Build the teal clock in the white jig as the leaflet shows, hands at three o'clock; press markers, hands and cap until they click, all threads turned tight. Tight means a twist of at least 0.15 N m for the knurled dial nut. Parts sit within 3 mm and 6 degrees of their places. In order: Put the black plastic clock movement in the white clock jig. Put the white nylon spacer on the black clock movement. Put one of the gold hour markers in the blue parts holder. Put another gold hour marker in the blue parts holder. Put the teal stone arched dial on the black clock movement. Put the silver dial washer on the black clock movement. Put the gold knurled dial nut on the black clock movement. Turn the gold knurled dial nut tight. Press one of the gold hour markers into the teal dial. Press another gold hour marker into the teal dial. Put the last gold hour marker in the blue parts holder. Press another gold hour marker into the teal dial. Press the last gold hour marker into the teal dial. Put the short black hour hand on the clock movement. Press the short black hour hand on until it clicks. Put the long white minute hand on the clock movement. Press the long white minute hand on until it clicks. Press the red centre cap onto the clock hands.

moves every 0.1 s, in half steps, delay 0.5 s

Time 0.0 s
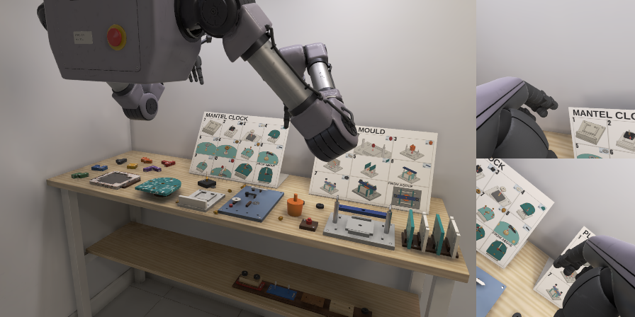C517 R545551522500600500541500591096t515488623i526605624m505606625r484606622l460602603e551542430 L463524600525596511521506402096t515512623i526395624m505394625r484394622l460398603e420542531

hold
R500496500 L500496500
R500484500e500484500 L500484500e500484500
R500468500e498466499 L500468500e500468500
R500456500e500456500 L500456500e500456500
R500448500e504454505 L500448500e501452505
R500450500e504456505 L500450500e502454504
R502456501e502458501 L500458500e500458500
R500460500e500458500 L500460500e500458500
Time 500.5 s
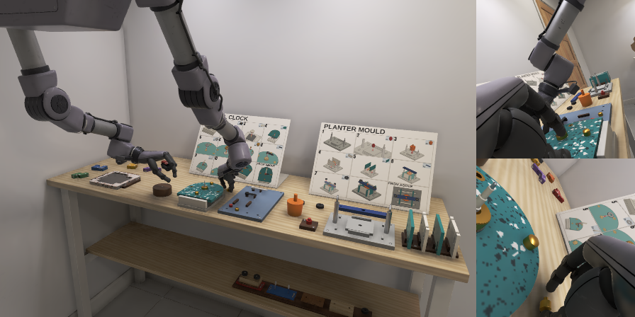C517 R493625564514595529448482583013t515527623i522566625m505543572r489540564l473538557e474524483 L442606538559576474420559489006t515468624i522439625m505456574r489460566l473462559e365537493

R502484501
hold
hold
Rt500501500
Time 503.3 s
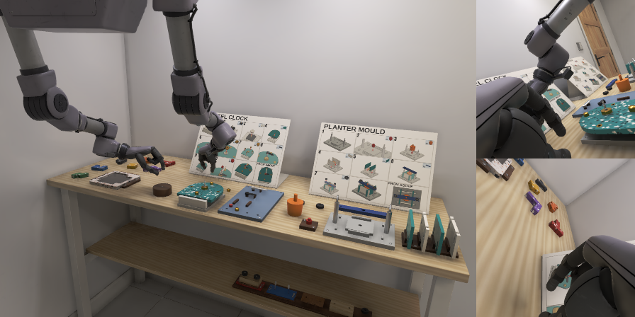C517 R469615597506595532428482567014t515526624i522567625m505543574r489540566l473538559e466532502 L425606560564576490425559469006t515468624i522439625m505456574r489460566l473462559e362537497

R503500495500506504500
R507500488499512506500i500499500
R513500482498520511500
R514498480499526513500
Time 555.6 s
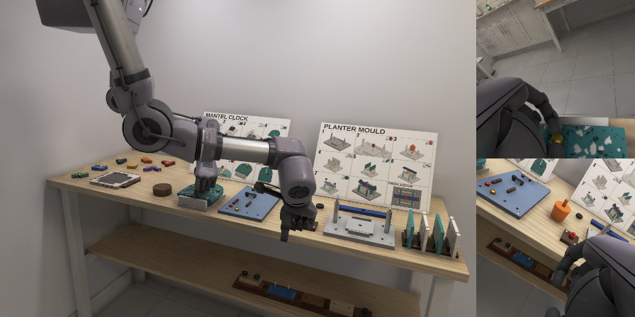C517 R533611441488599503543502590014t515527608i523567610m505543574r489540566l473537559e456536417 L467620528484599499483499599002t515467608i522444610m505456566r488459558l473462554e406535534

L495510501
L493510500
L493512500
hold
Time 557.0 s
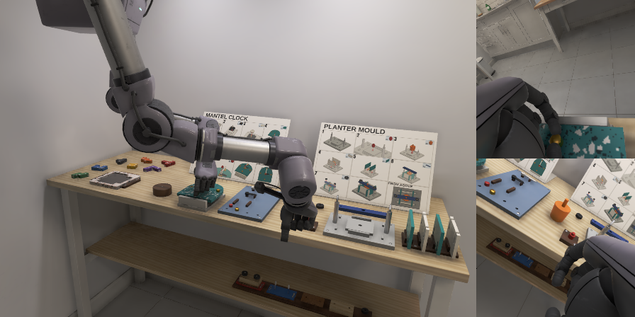C517 R533611441488599503543502590014t515527608i523567610m505543574r489540566l473537559e456536417 L467620528484599499484499599002t513466608i522443610m505455563r488457556l472460551e406535534

L500500500t500503500i500497500
Lt501508502i501492500m500501503r500501503l500501502
Lt502509501i501492500m500500506r500502506l500501504
Lt502505500m500500506r500503507l500501504
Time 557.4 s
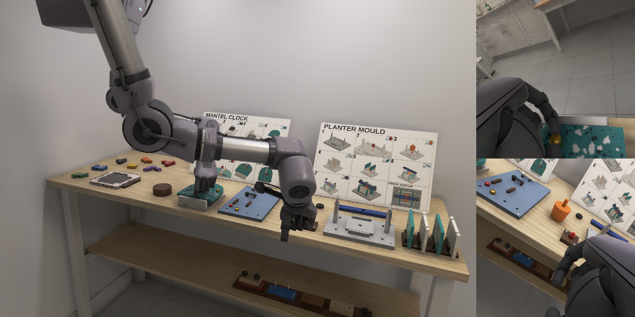C517 R533611441488599503543502590014t515527608i523567610m505543574r489540566l473537559e456536417 L466620528484599499484499599004t513467608i522442610m505455563r488457556l472460551e406535534

Lt502502500m500500506r500501506l500501505
Lt501499500m500501505r500500504l500501504
Lt501498500m500501505r500500503l500501503
Ll500500502
Lt500499500l500500501
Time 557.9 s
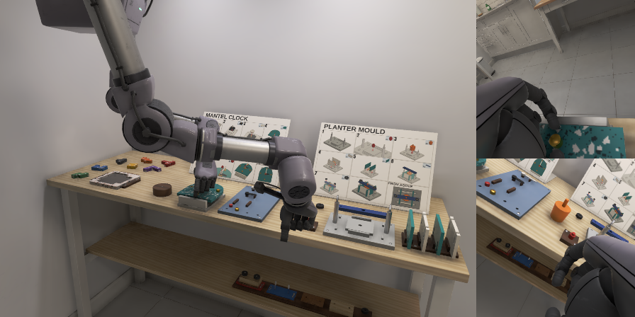C517 R533611441488599503543502590014t515527608i523567610m505543574r489540566l473537559e456536417 L466620528484599499484499599016t514476608i523434610m505456568r489459561l473461555e406535534

L500496500
L500490500
L500486500
L500484500
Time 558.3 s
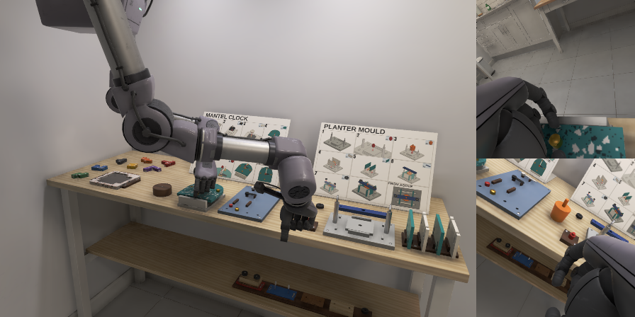C517 R533611441488599503543502590014t515527608i523567610m505543574r489540566l473537559e456536417 L466620528484599499484499599014t516474608i523433610m505457574r489460566l473462559e406535534

hold
L500496500
hold
hold
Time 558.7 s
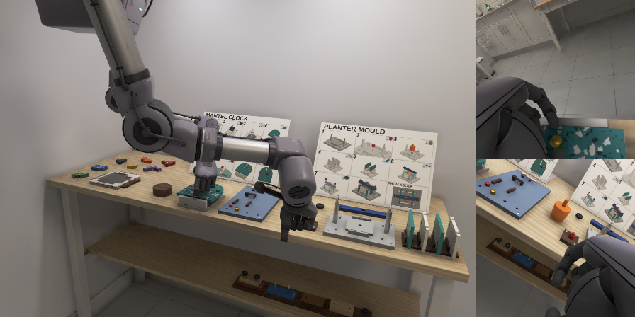C517 R533611441488599503543502590014t515527608i523567610m505543574r489540566l473537559e456536417 L466618528484599499484499599014t515474608i523433610m505457574r489460566l473462559e405535534

L500486500i500501500
L505472499500502500500
L524470491500506500500
L545478480500512500500
L569498471500518500500
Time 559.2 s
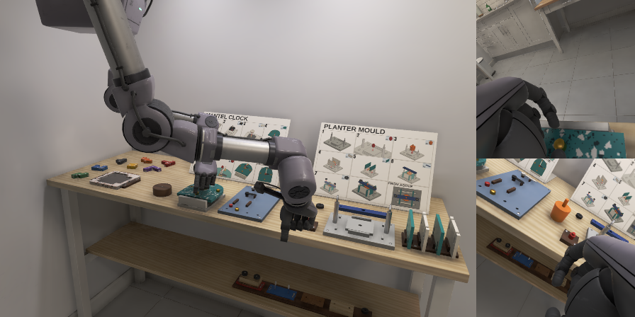C517 R533611441488599503543502590014t515527608i523567610m505543574r489540566l473537559e456536417 L466617528484599499484499599014t515474608i523433610m505457574r489460566l473462559e404535534

L581518467499522502500
L590528463499524502500
L587532464500524500500
L583532466501524498500
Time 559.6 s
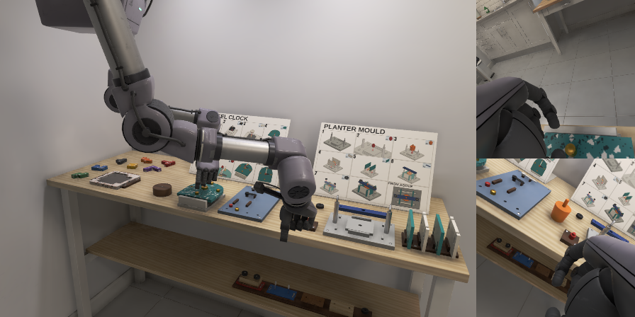C517 R533611441488599503543502590014t515527608i523567610m505543574r489540566l473537559e456536417 L471611527484599499488499599013t515474608i523434610m505457574r489460566l473462559e407536533

L574528470501520498500
L557522476501516498500
L535514484500512500500
L519508492
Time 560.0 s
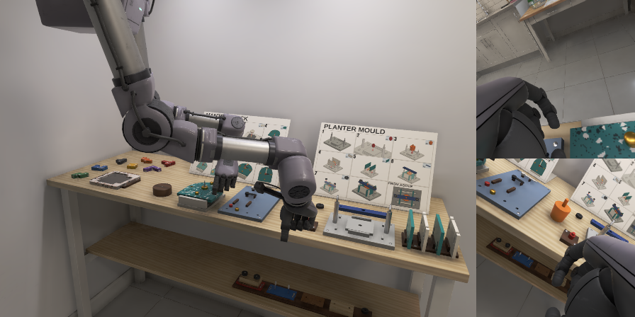C517 R533611441488599503543503590014t515527608i523567610m505543574r489540566l473537559e456536417 L489617519483599501505500600013t515474608i523434610m505457574r489460566l473462559e432538523

hold
hold
hold
L500510496
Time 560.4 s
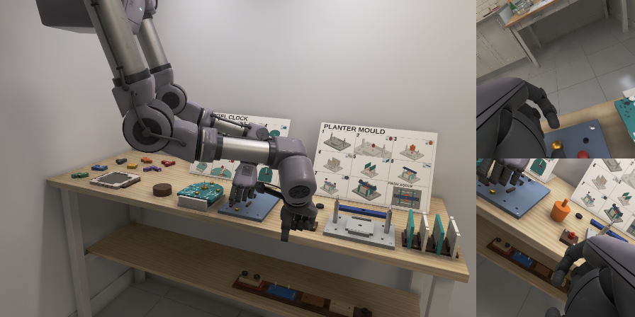C517 R533611441488599503543503590014t515527608i523567610m505543574r489540566l473537559e456536417 L502622514484599503518500598013t515474608i523434610m505457574r489460566l473462559e452534518

L498520492503500499500
L497520493
L498516496
L500514500
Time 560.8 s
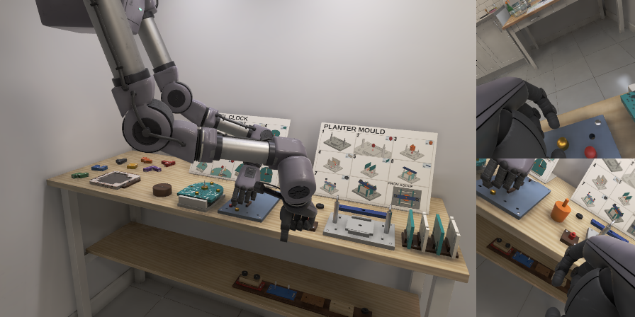C517 R533611441488599503543503590014t515527608i523567610m505543574r489540566l473537559e456536417 L503622514484599503518500598013t515474608i523434610m505457574r489460566l473462559e453533518

L500512500
L500506500
hold
L500502500
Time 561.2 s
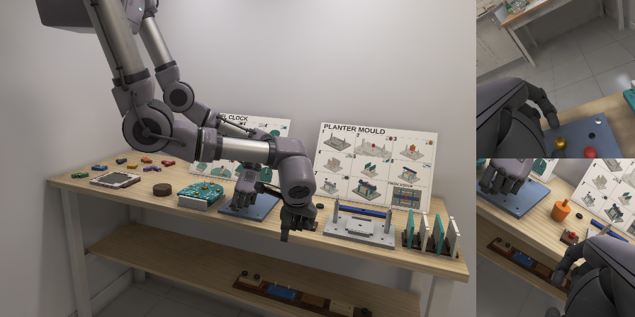C517 R533611441488599503543503590014t515527608i523567610m505543574r489540566l473537559e456536417 L502626513484599504518498598013t515474608i523434610m505457574r489460566l473462559e456532518

hold
hold
L500498500497500501500
L502498501496500502500
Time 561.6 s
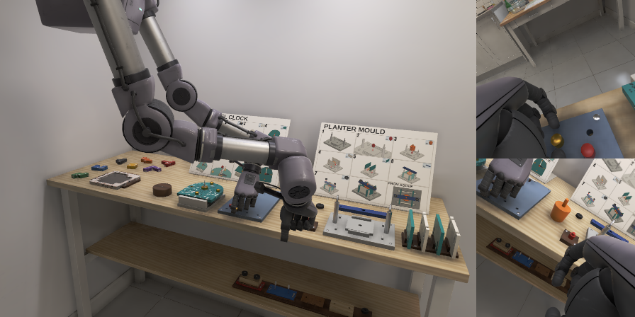C517 R533611441488599503543502590014t515527608i523567610m505543574r489540566l473537559e456536417 L502628512484599505518498598013t515474608i523434610m505457574r489460566l473462559e457532518

L502500501496500502500
hold
hold
hold
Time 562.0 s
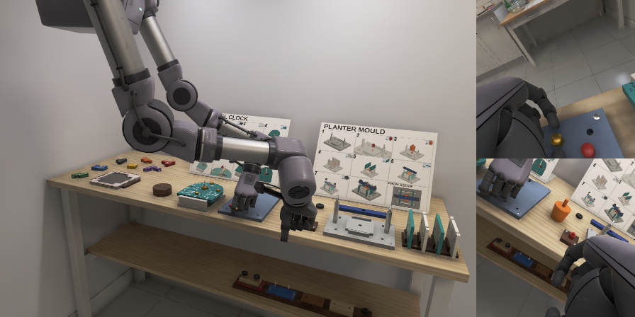C517 R533611441488599503543503590014t515527608i523567610m505543574r489540566l473537559e456536417 L502628512484599504518499598013t515474608i523434610m505457574r489460566l473462559e458531518

Lt500497500i500504500
Lt500495500i499505500
Li499505500
Lt500497500i499505500
Lt500498500i499505500
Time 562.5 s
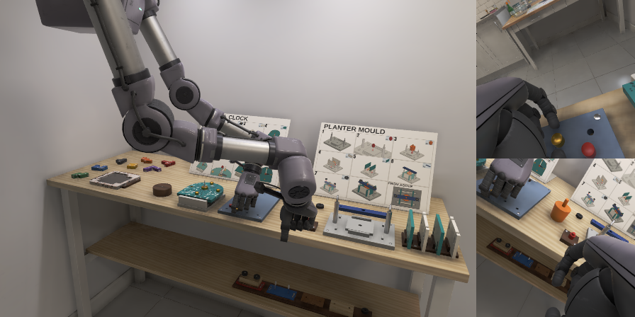C517 R533611441488599503543502590014t515527608i523567610m505543574r489540566l473537559e456536417 L503628512483599502518501598013t515474608i523434610m505457574r489460566l473462559e459530519

Lt500498500i499506500
Lt500497500i500501500
Lt500500499i500502498
Lt501498498i500504497m500500498r500500498l500500499
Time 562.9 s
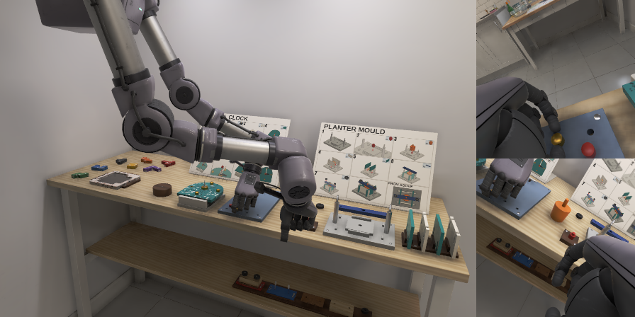C517 R533611441488599503543502590014t515527608i523567610m505543574r489540566l473537559e456536417 L502628512483599502518501598006t515469609i522440610m505457574r489460566l473462559e459531519

Lt501497498m500500497r500500497l500500497
Lt501496498i500505498m500500497
Lm500500497r500500497
Lm500500497r500500497l500500498
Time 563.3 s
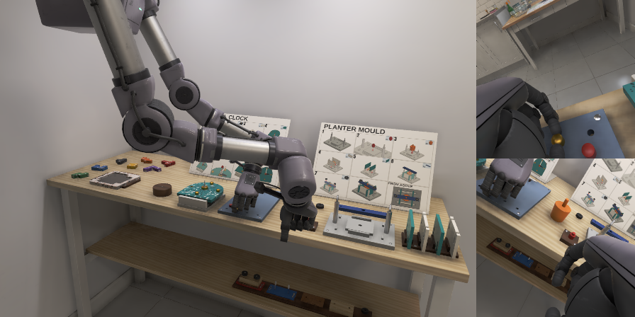C517 R533611441488599503543502590014t515527608i523567610m505543574r489540566l473537559e456536417 L502628512483599502518501598003t515468609i522443610m505457574r489460566l473462559e459531519

Lm500500497l500500498
Lt500496499m500500497r500500497l500500498
Lm500500497r500499498l500499498
hold
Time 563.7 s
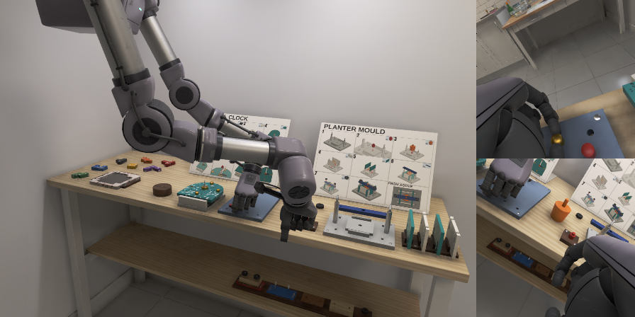C517 R533611441488599503543503590014t515527608i523567610m505543574r489540566l473537559e456536417 L502628512483599502518501598003t516468608i522444610m505457571r489460563l473462556e459531519

Lm500499498r500499499l500499498
L502500501
Lm500499498r500499499l500499499
hold
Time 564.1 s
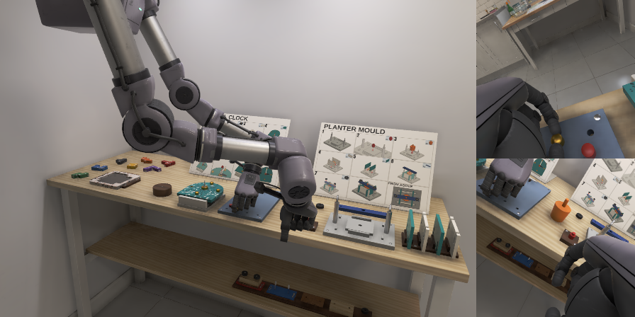C517 R533611441488599503543503590014t515527608i523567610m505543574r489540566l473537559e456536417 L502628512483599502518501598003t515467608i522444610m505456567r489460559l473462554e459531519

hold
L501498503
L501496503
L501494503
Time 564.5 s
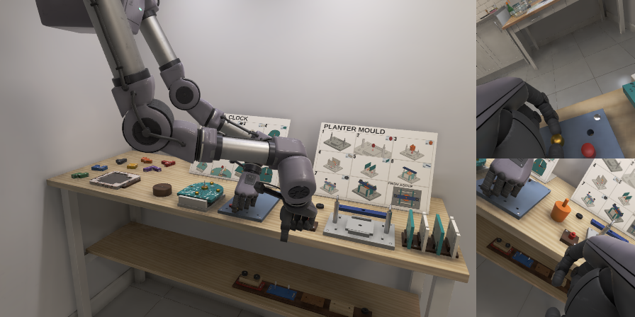C517 R533611441488599503543503590014t515527608i523567610m505543574r489540566l473537559e456536417 L502628512483599502518501598003t515467608i522444610m505455565r488459558l473461552e460530519

L502494501
hold
hold
Lt501497499m500500501
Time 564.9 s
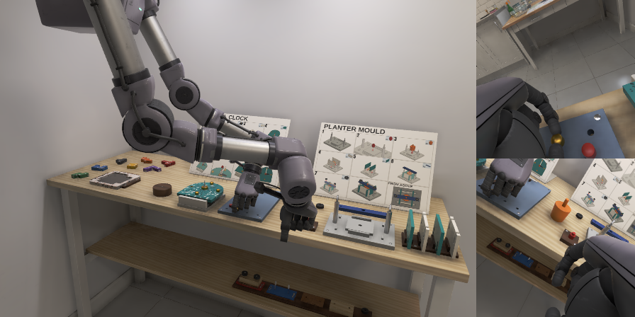C517 R533611441488599503543503590014t515527608i523567610m505543574r489540566l473537559e456536417 L502627512483599502518501598003t515467608i522444610m505455564r488458558l472460552e459531519

Lt501499499i500503498m500500502r500500501l500500501
Lm500501503l500501502
Lr500501502
Li500503499
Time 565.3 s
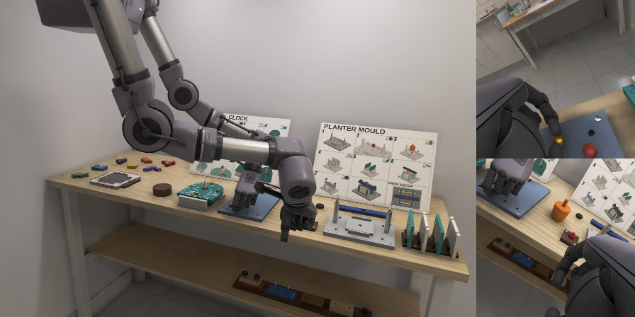C517 R533611441488599503543502590014t515527608i523567610m505543574r489540566l473537559e456536417 L503627513483599502518501598003t515467608i522444610m505455564r488458558l472460552e458531519

L500502500
L500504500
L500506500
hold
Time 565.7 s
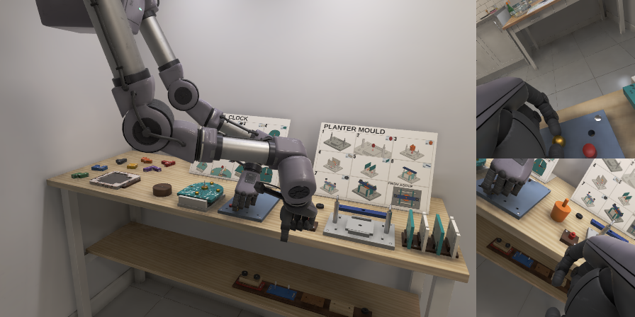C517 R533611441488599503543502590014t515527608i523567610m505543574r489540566l473537559e456536417 L503627512483599502518501598003t515468608i522444609m505456567r488458559l473461554e458531519

hold
Lt500498501i500504498
hold
Lt500497500i499505497m500500499r500499499l500500499
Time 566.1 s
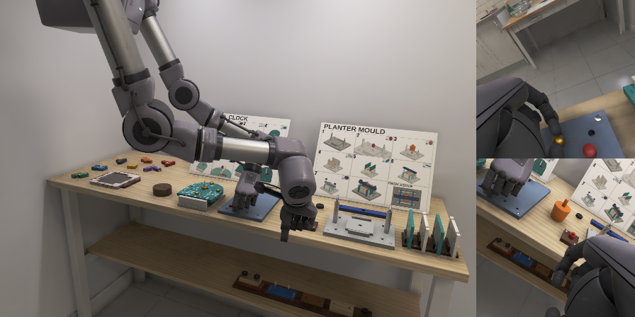C517 R533611441488599503543502590014t515527608i523567610m505543574r489540566l473537559e456536417 L503627512483599502518501598003t516467607i522444610m505456567r488459560l473461554e459531519

Lt500499500i500503499
Lt500500499i500501500m500500501r500501500l500500501
Lt500501500i500499500m500500501r500501501l500500501
hold
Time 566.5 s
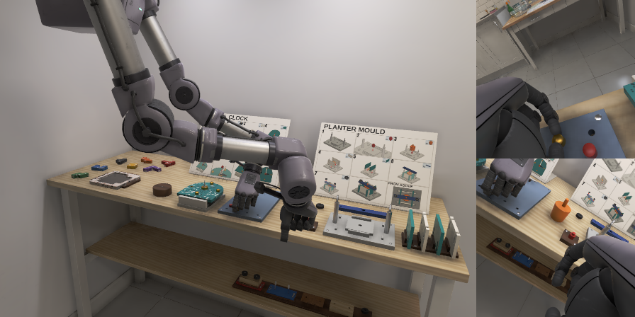C517 R533611441488599503543502590014t515527608i523567610m505543574r489540566l473537559e456536417 L503627512483599502518501598002t516467607i522444610m505456567r488459560l473461554e459531519

Lt500502501i500499500
Lt500502500i500499500
Lt500506500i500494499
Lt500505501i501491499m500500503r500500503l500501502
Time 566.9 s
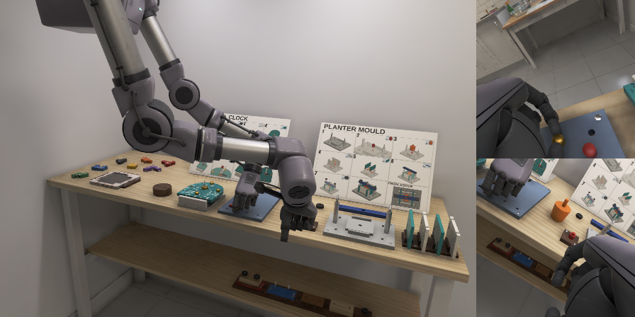C517 R533611441488599503543502590014t515527608i523567610m505543574r489540566l473537559e456536417 L503627512483599502518501598003t516468607i522443610m505456567r489459560l473461554e459531519

Lt500503501i501494499m500500505r500501504l500501504
Lt500499501i500498500m500500505r500501505
Lm500500504l500500503
Lr500500502
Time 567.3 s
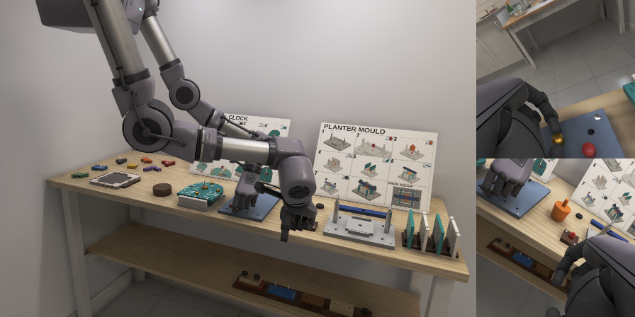C517 R533611441488599503543502590014t515527608i523567610m505543574r489540566l473537559e456536417 L503628512483599502518501598007t516470607i522441610m505456567r489459560l473461554e459531519

hold
hold
L498502499
hold
